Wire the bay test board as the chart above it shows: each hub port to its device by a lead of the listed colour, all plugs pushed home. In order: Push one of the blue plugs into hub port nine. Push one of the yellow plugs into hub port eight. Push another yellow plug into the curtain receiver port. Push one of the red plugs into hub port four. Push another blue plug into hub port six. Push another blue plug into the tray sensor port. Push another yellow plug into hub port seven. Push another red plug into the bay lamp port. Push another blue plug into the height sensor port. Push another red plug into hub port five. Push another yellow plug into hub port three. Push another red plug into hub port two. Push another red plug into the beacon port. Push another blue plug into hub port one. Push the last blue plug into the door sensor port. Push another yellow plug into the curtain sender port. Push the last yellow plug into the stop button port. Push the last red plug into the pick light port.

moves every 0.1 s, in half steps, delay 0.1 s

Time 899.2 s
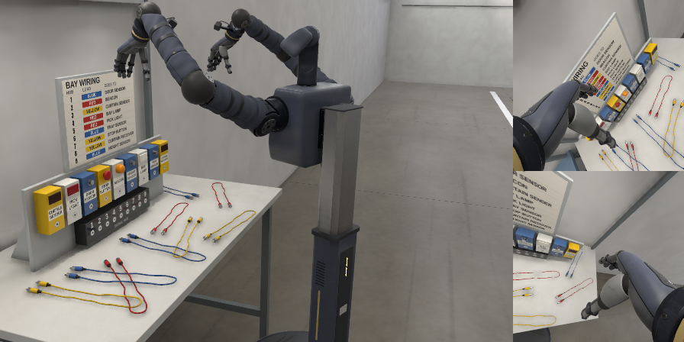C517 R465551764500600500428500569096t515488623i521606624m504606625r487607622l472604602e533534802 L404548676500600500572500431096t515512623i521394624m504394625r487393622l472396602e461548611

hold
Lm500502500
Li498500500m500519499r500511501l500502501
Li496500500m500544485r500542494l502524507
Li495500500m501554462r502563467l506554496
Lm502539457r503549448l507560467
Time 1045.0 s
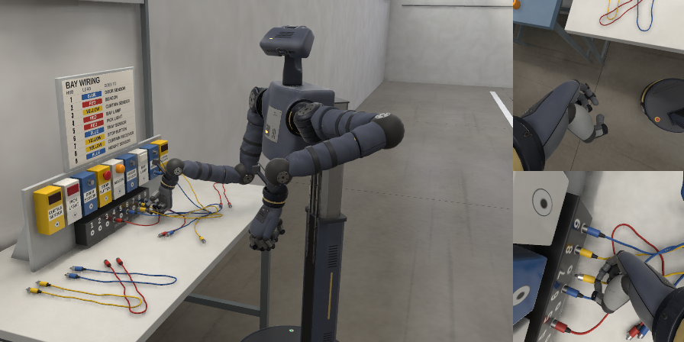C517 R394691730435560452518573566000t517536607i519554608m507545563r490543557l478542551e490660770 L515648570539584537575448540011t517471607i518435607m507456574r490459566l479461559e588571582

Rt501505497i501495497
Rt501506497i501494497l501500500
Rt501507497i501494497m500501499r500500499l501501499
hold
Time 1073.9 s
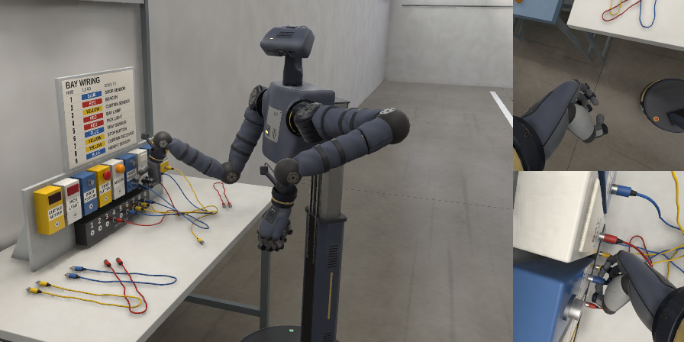C517 R383665733433561457526573563004t516533605i518560608m507545563r490543556l478542551e475655758 L522648570537584539573448544011t517471607i518435607m507456574r490459566l479461559e593566586

R513496498t500496500 L622500503500476500500e567454573
R516488495t500499500i499503500m500499503r500499502l500499501 L615500501500478500500e561466572
R522480494t501500500m500500506r501497503l501497503 L598500503500480500500e548476563
R534474500501494498500m500500506r500498506l500499504 L572500503501486498500
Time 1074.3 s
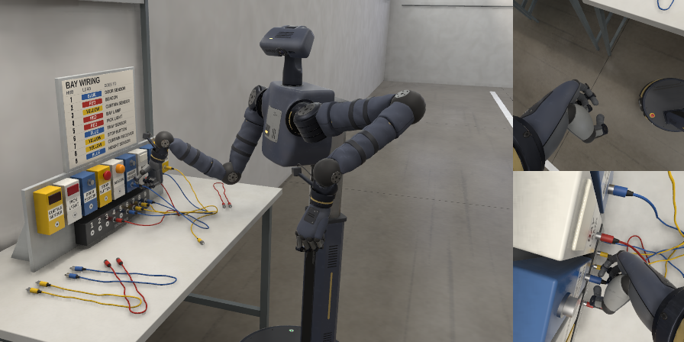C517 R387663732434561457526573563010t516529606i518564608m507544565r490542557l478541551e477656757 L549648572529584545563447557011t517471607i518435607m507456574r490459566l479461559e610556604

R548470512502486496500m500500506l500499503e514506528 L546500500501492498500
R561472538503472495500m500499505r500500503l501499505e517506578 L521500500
R574478561503458495500r500500502e530504603
R581486581506446494500m499500502r500500502l501500504e546500607 L501498503
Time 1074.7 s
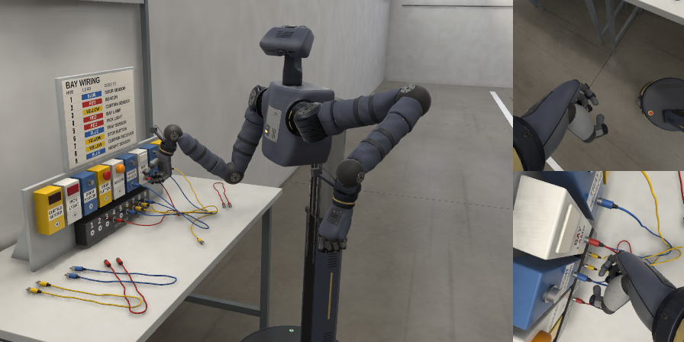C517 R399657737442563448518571568010t517529606i518565608m507543573r490540562l479539557e482657771 L558648572527584547560447560011t517471607i518435607m507456574r490459566l479461559e612555608

R583490591507440492500r500500502l500500502e554488618
R582490592507438492500m500500501r500500502e559462651
R581490590508438493500r500500502e566430675
R579490589508438493500e573402674
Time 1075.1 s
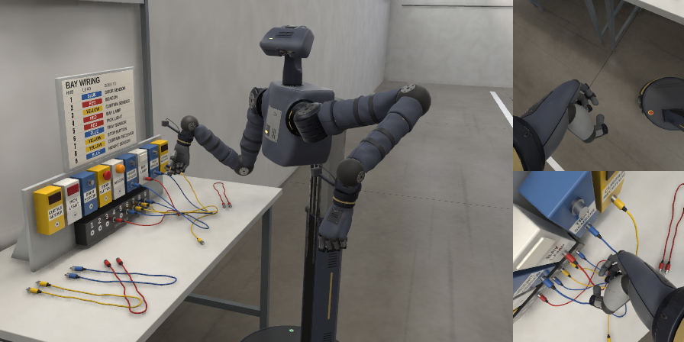C517 R415655753468568434494568573010t517529606i517565608m506543574r490540565l479539559e491654792 L558648572527584547560447560011t517471607i518435607m507456574r490459566l479461559e612555608

R577490588507440495500e581384653
R573488588509440496500e583390616
R568488585511438497500e577424563
R562488586510440499500e572458526
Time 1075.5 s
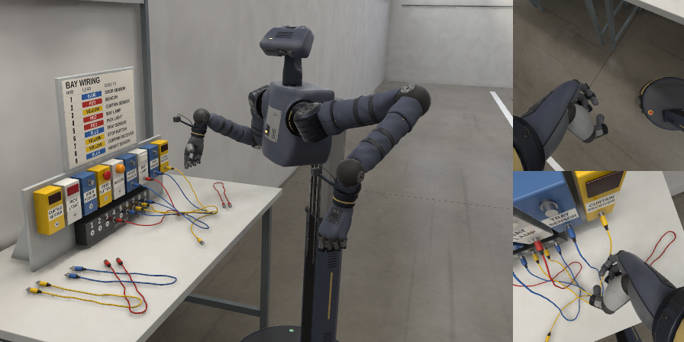C517 R433653772501573432464564568010t517529606i517565608m506543574r490540566l479539560e508631824 L558648572528584547560447560011t517471607i518435607m507456574r490459566l479461559e612555608

R559490589510440499500
R558490593512440500500
R557490597512440500500
R556492601512440502500
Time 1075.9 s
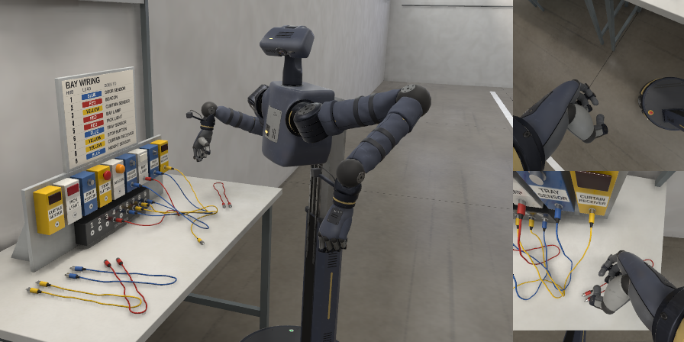C517 R449651795533579448434559547010t517529606i517565608m506543574r490540566l479539560e526623828 L558648572528584547560447560011t517471607i518435607m507456574r490459566l479461559e612555607

R554492602511440504500
R551490598511444504500
R544490590510450503500e530490496
R532494567507462504500
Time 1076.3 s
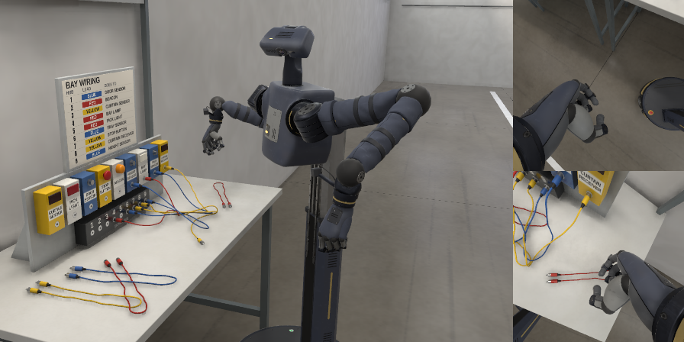C517 R461649818548583472418554520010t517529606i517565608m506543574r490540566l479539560e535619828 L558648572527584547560447560011t517471607i518435607m507456574r490459566l479461559e612555607

R520498543504476502500
R510498519503488499500
hold
R500500500
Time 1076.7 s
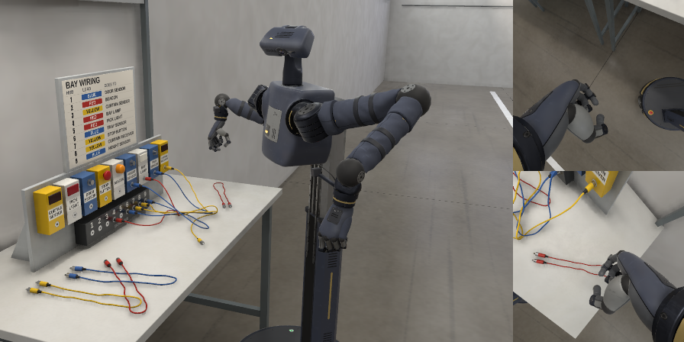C517 R465648826551584481415553508010t517529606i517565608m506543574r490540566l479539560e537618828 L558648572528584547560447560011t517471607i518435607m507456574r490459566l479461559e612555607

hold
hold
B500500496
B500500489
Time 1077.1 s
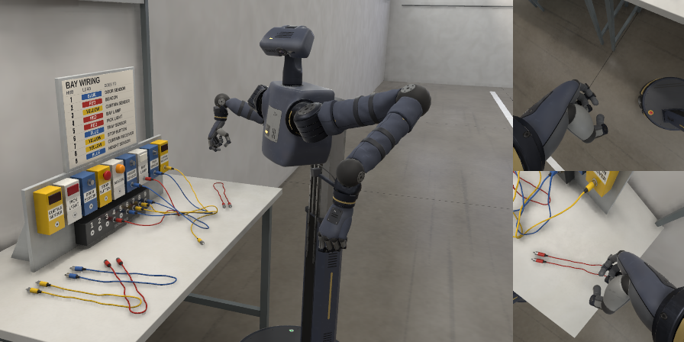C517 R466648827551584481416553509010t517529606i517565608m506543574r490540566l479539560e537618828 L557648572528584547560447560011t517471607i518435607m507456574r490459566l479461559e612555607

B500500480
L497500501 B500500471
B500500463
R502500501 B500500456
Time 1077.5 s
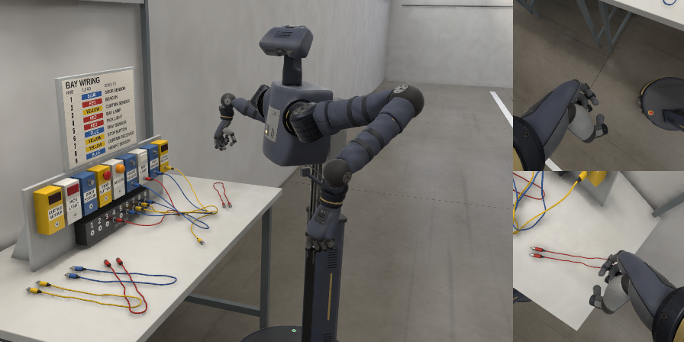C517 R475648833549584477417553515010t517529606i517565608m506543574r490540566l479539560e546618828 L545648571531584545565447554011t517471607i518435607m507456574r490459566l479461559e603555602

B500500449
B500500443
L498500499 B500500437
B500500432
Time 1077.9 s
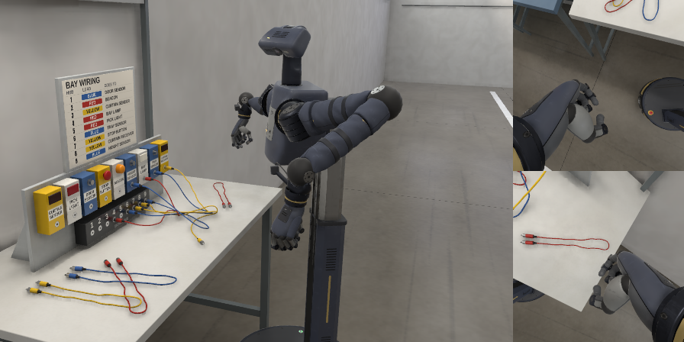C517 R493648842545584471420553527010t517529606i517565608m506543574r490540566l479539560e560618827 L525648573538584540572447545011t517471607i518435607m507456574r490459566l479461559e589555596

R502500501 B500500428
B500500424
B500500421
B500500419
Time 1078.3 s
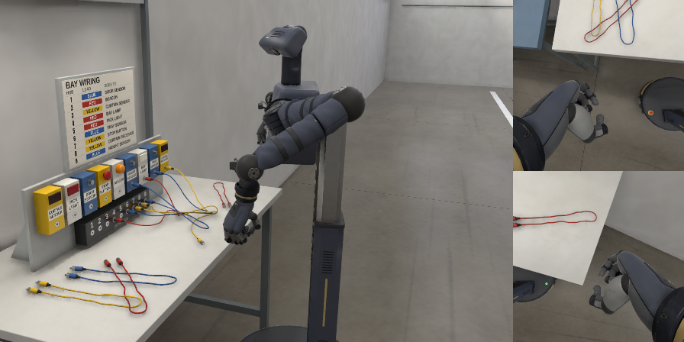C517 R528648851536584460429553547010t517529606i517565608m506543574r490540566l479539560e591618818 L490648583546584529581447525011t517471607i518435607m507456574r490459566l479461559e555555588

B500500418
L499500502 B499500417
B499500418
B500500420
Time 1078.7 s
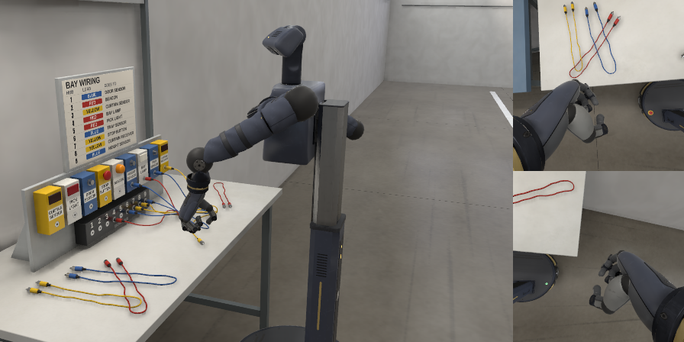C517 R559648851527584453441553561010t517529606i517565608m506543574r490540566l479539560e610618808 L463648598552584518584446507011t517471607i518435607m507456574r490459566l479461559e532555589

B500500422
B500500425
B500500428
L501500498 B500500433
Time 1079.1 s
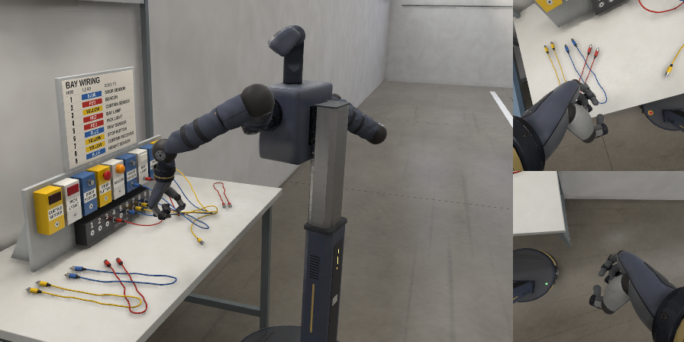C517 R590648844515584448457553573010t517529606i517565608m506543574r490540566l479539560e631618790 L439648620554584506583447487011t517471607i518435607m507456574r490459566l479461559e503555595

B500500439
R500500500 B500500446
B500500452
R497500501 B500500458
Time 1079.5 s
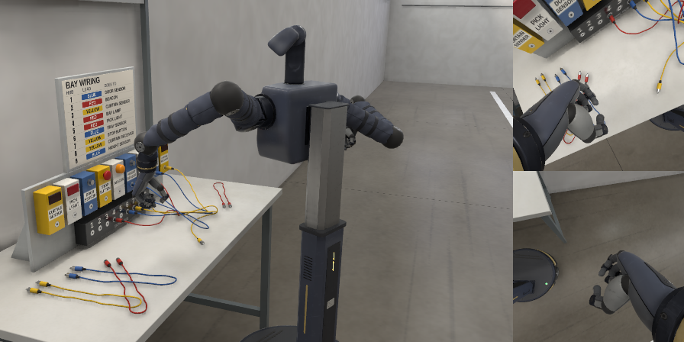C517 R615648833505584446472553580010t517529606i517565608m506543574r490540566l479539560e646618769 L423648643554584495579447471011t517471607i518435607m507456574r490459566l479461559e478555608

L501500498 B500500466
B500500474
B500500483
R499500502 L501500498 B500500491
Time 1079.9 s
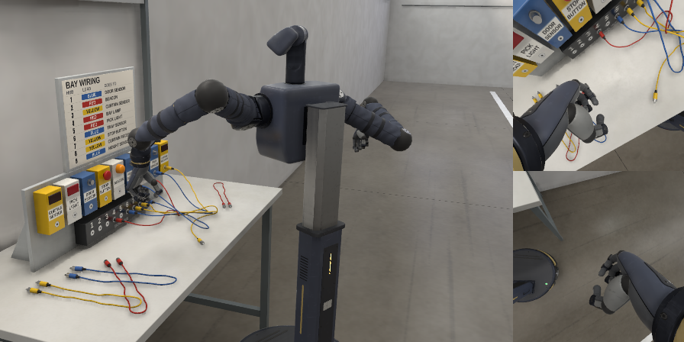C517 R625648827500584446479553582010t517529606i517565608m506543574r490540566l479539560e651618760 L418648653554584490577447464011t517471607i518435607m507456574r490459566l479461559e469555614

B497500498
B488500500
B475500500
B463500499
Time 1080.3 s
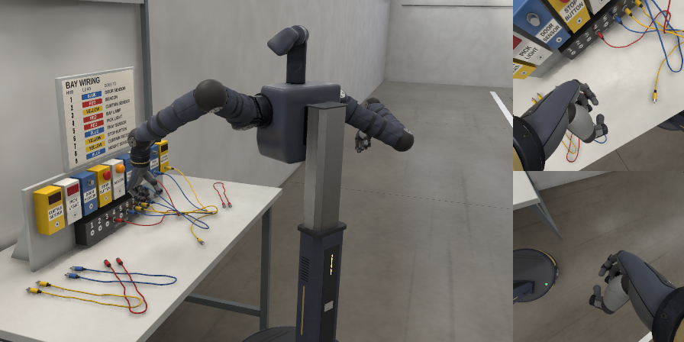C517 R628648824500584446479553582010t517529606i517565608m506543574r490540566l479539560e654618756 L420648650554583490576446464011t517471607i518435607m507456574r490459566l479461559e473555610

B453500499
B445500499
B440500499
B437500499
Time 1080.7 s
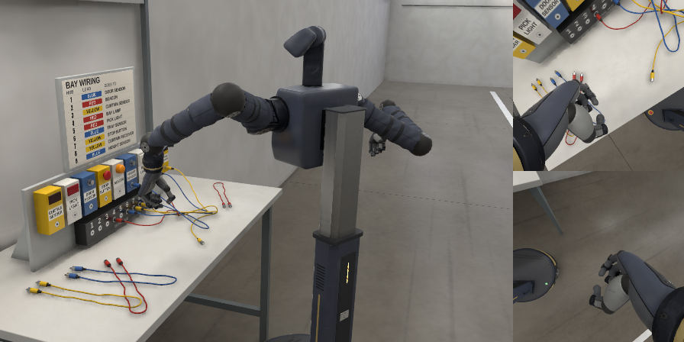C517 R641648807500584446479553582010t517529606i517565608m506543574r490540566l479539560e665618743 L433648634554584490576447464011t517471607i518435607m507456574r490459566l479461559e483555598

B437500500
B439500500
B445500500
B453500499
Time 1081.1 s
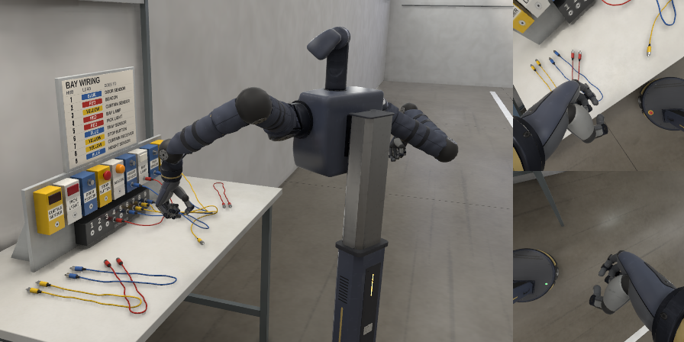C517 R661648784500584446479553582010t517529606i517565608m506543574r490540566l479539560e686618718 L453648611554584490577447464011t517471607i518435607m507456574r490459566l479461559e504555572

R495500504 B463500499
B475500500
B488500500
B497500503
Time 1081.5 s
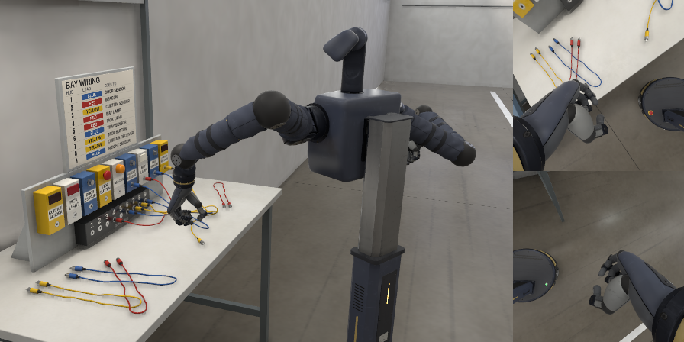C517 R669648775499584446479552583010t517529606i517565608m506543574r490540566l479539560e693618709 L460648602553584490577447464011t517471607i518435607m507456574r490459566l479461559e511555564

B501500511
B501500521
L502500496500498500500 B500500530
B500500538
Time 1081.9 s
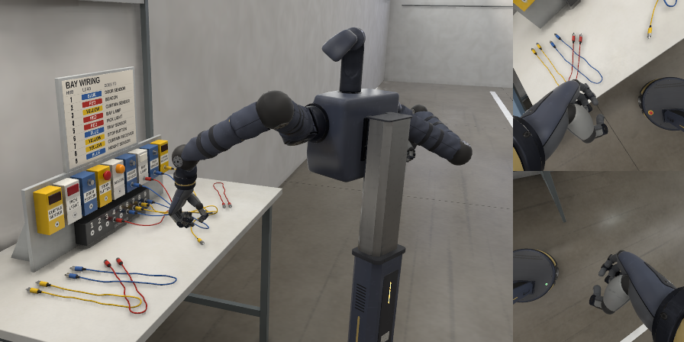C517 R663648779502584446476553581010t517529606i517565608m506543574r490540566l479539560e692618712 L462648598554584492578446467011t517471607i518435607m507456574r490459566l479461559e514555562

R501500498 B500500546
R497500501500498500500 B500500553
R496500503 L499500502 B500500559
B500500565
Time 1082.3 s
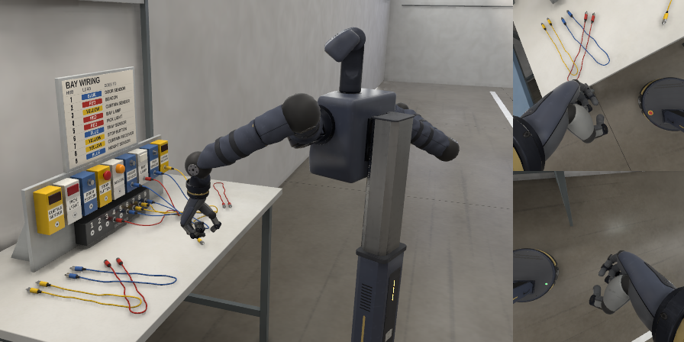C517 R642648790511584447462553576010t517529606i517565608m506543574r490540566l479539560e681618730 L475648577555584502582447481011t517471607i518435607m507456574r490459566l479461559e534554550

R500500500 B500500570
L502500496 B500500575
B500500578
B500500580
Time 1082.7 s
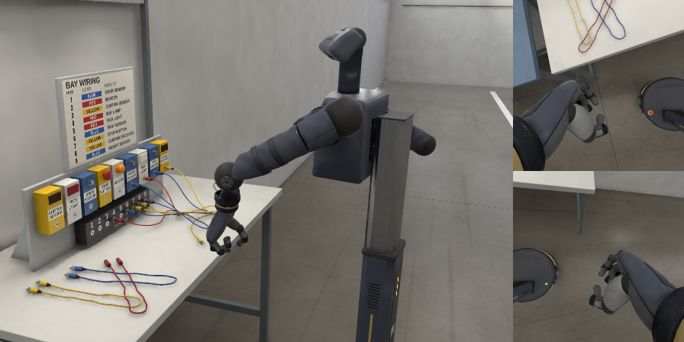C517 R612648799523584451446553566010t517529606i517565608m506543574r490540566l479539560e664618749 L497648554553584514585447500011t517471607i518435607m507456574r490459566l479461559e560554541

R499500502 B500500581
B500500581
B500500580
B500500578
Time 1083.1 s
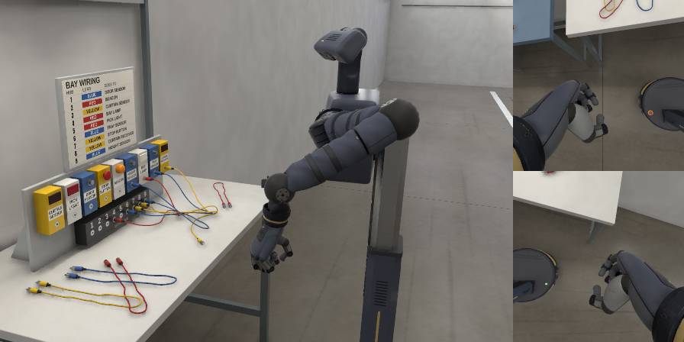C517 R582648801533584457433553553010t517529606i517565608m506543574r490540566l479539560e646618762 L522648537549584525583447518011t517471607i518435607m507456574r490459566l479461559e583554538

B500500576
B500500572
B500500566
B500500560
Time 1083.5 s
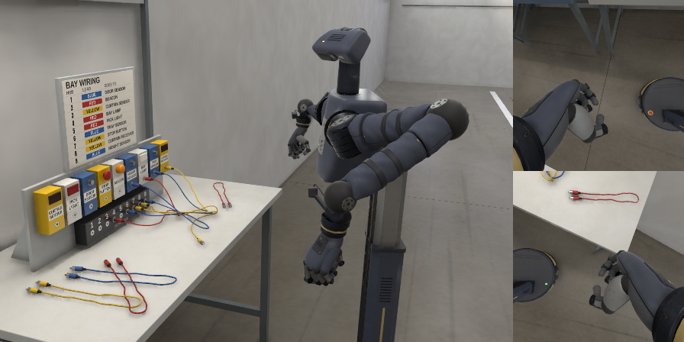C517 R551648796542584466423553536010t517529606i517565608m506543574r490540566l479539560e621618773 L551648525542584535577447536011t517471607i518435607m507456574r490459566l479461559e611554540

B500500554
B500500547
R502500501 L497498501 B500499538
B500499529
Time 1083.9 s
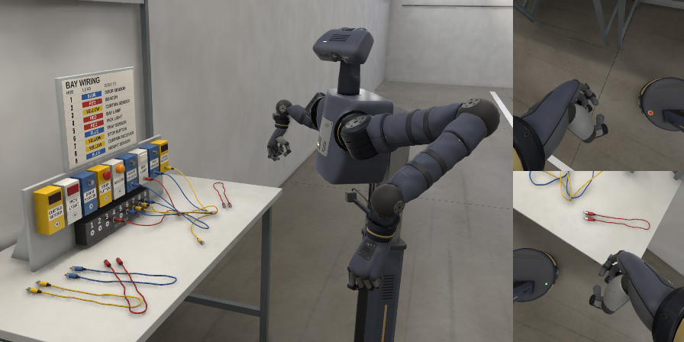C517 R531648789547584473418553524010t517529606i517565608m506543574r490540566l479539560e602618777 L573648521536584541570447548011t517471607i518435607m507456574r490459566l479461559e631554546

R502500501 B500499521
B500499512
R502500501 L497500501 B502499504
B510499500
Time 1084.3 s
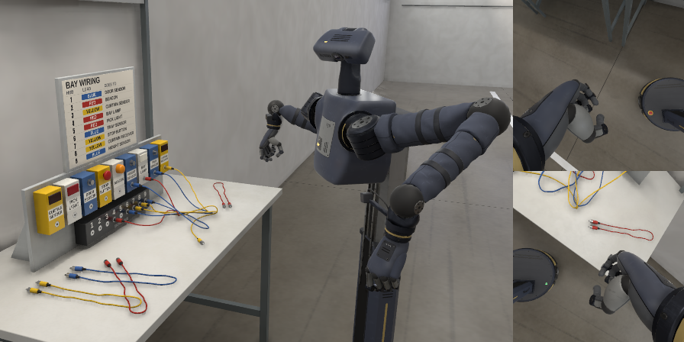C517 R524648786548584475417553519010t517529606i517565608m506543574r490540566l479539560e595618777 L580648521533584543567447551011t517471607i518435607m507456574r490459566l479461559e639554549

B521499500
B533500502
L490502497 B544500504
B553500503
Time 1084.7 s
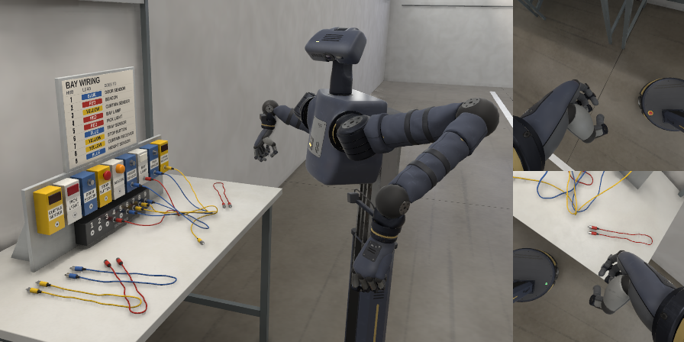C517 R512648783547584475417552520010t517529606i517565608m506543574r490540566l479539560e582618774 L567648518533584543568447551011t517471607i518435607m507456574r490459566l479461559e625554546

B559500502
B563500502
B564500501
B563500501
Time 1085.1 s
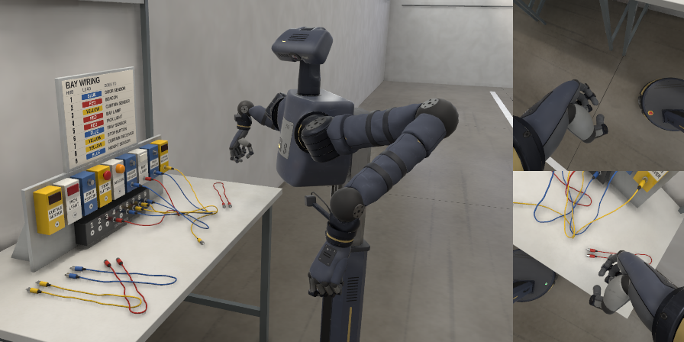C517 R488648778548584475417553520010t517529606i517565608m506543574r490540566l479539560e563618770 L544648513533584543567447551011t517471607i518435607m507456574r490459566l479461559e606554542

B559500502
B553500502
B544500501
B534500501
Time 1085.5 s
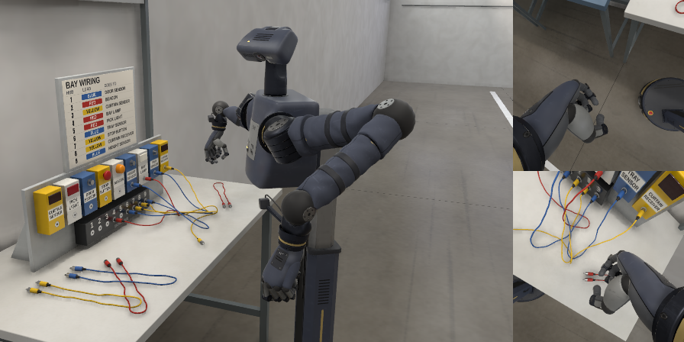C517 R463648773548584475417553519010t517529606i517565608m506543574r490540566l479539560e537618765 L519648508534584543567446551011t517471607i518435607m507456574r490459566l479461559e581554536

B522500501
hold
B501500493
B500500478
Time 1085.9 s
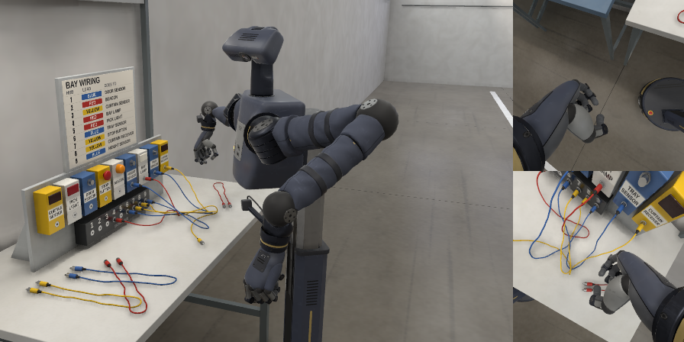C517 R455648771548584475417553519010t517529606i517565608m506543574r490540566l479539560e526618763 L512648506534584543567446552011t517471607i518435607m507456574r490459566l479461559e571554534

R506500501 L502500501 B500500462
R497500501500502500500 L493500501500502500500 B500500450
R496500500 B500500441
R500500500 L497500501 B500500433
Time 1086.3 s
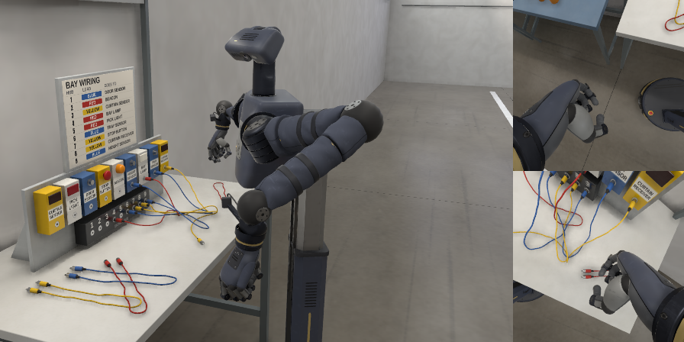C517 R471648778545584470420553529010t517529606i517565608m506543574r490540566l479539560e538618762 L496648508538584539573447543011t517471607i518435607m507456574r490459566l479461559e560554530

B499500428
L502500501 B499500427
R502500501 B500500429
B500500433
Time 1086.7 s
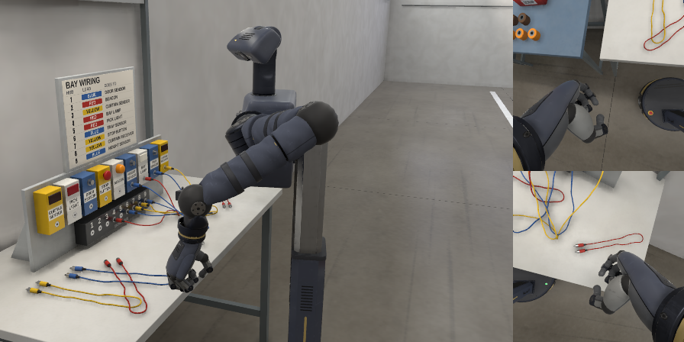C517 R501648785537584461428553546010t517529606i517565608m506543574r490540566l479539560e562618755 L467648517546584530581447526011t517471607i518435607m507456574r490459566l479461559e535555524

B500500441
B500500452
R500500500 L503498499 B500500465
B499500479
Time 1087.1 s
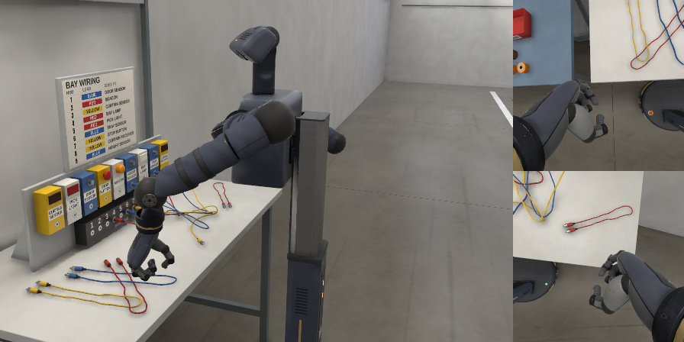C517 R525648787529584455438553558010t517529606i517565608m506543574r490540566l479539560e583618744 L444648528550584521584447511011t517471607i518435607m507456574r490459566l479461559e509555523

R498500499 L504500497
hold
hold
R497500501
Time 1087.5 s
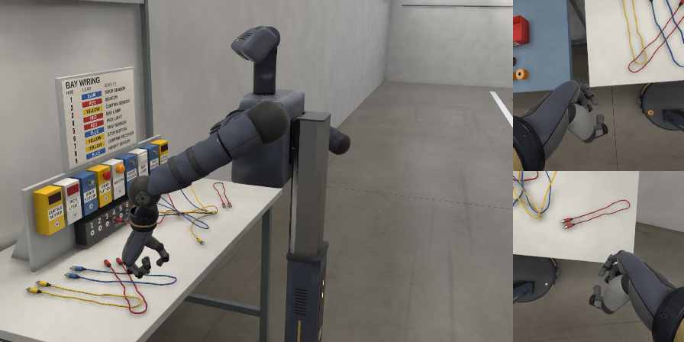C517 R527648786528584454438553559010t517529606i517565608m506543574r490540566l479539560e584618743 L443648529551584520584447510011t517471607i518435607m507456574r490459566l479461559e508554524

hold
hold
hold
R485506499498492504500
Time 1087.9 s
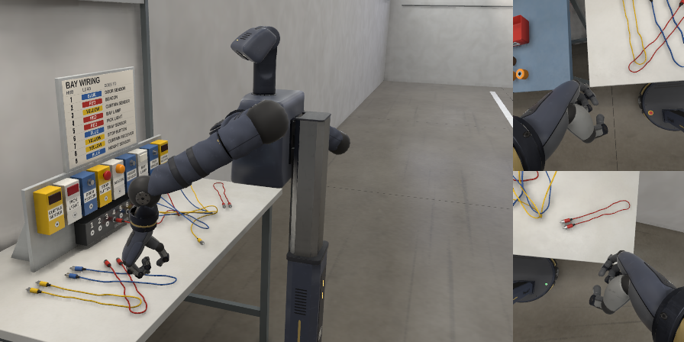C517 R527648787529584454438553559010t517529606i517565608m506543574r490540566l479539560e584618744 L443648529551584520584447510011t517471607i518435607m507456574r490459566l479461559e508554524

R464516499498484508500
R436530501497472514500
R412544502493462521500
R399558506491456529500
